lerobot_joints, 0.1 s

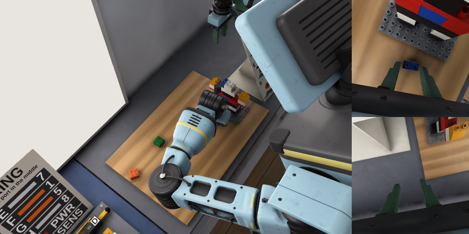R joints 129 39 -91 79 95 -95 -138, 603 -259 936, 0 0 -100, 2 100 0, 41. L joints 101 20 -87 103 -110 72 3, 455 -23 758, 5 -30 -95, -99 -17 0, 42. Torso joints 346. Base. Camera 153 535 1741, 37 -41 -83, -79 -61 -6
{"right_j1.pos": 129.2, "right_j2.pos": 38.5, "right_j3.pos": -91.2, "right_j4.pos": 79.0, "right_j5.pos": 95.3, "right_j6.pos": -94.7, "right_j7.pos": -138.0, "right_grip.pos": 37, "left_j1.pos": 100.9, "left_j2.pos": 20.3, "left_j3.pos": -87.4, "left_j4.pos": 103.4, "left_j5.pos": -110.2, "left_j6.pos": 72.4, "left_j7.pos": 2.6, "left_grip.pos": 38, "t1.pos": 346.0, "forward.pos": 0.0, "left.pos": 0.0, "turn_left.pos": 0.0}

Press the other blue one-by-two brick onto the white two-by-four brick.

{"right_j1.pos": 129.2, "right_j2.pos": 38.5, "right_j3.pos": -91.2, "right_j4.pos": 79.0, "right_j5.pos": 95.3, "right_j6.pos": -94.7, "right_j7.pos": -138.0, "right_grip.pos": 37, "left_j1.pos": 100.6, "left_j2.pos": 20.4, "left_j3.pos": -87.6, "left_j4.pos": 103.3, "left_j5.pos": -110.6, "left_j6.pos": 72.1, "left_j7.pos": 2.5, "left_grip.pos": 38, "t1.pos": 346.0, "forward.pos": 0.1, "left.pos": -0.1, "turn_left.pos": 0.0}
